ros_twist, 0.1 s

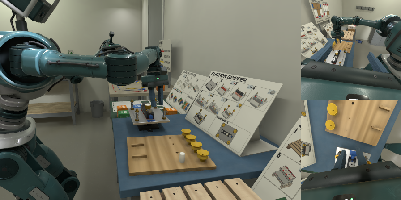R 504 -248 155, 3 -16 -99, -98 -18 -1, 30. L 434 125 350, -15 -96 -22, -97 18 -14, 110. Base. Camera 106 -963 386, 44 86 -26, 89 -45 1

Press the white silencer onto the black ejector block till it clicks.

right_twist: {linear: {x: -0.032, y: -0.278, z: -0.055}, angular: {x: -0.39, y: -0.15, z: 1.15}}
right_gripper: {position: 0.030}
left_twist: {linear: {x: 0.000, y: 0.000, z: 0.000}, angular: {x: 0.00, y: 0.00, z: 0.00}}
left_gripper: {position: 0.110}
cmd_vel: {linear: {x: 0.000, y: 0.000}, angular: {z: 0.00}}
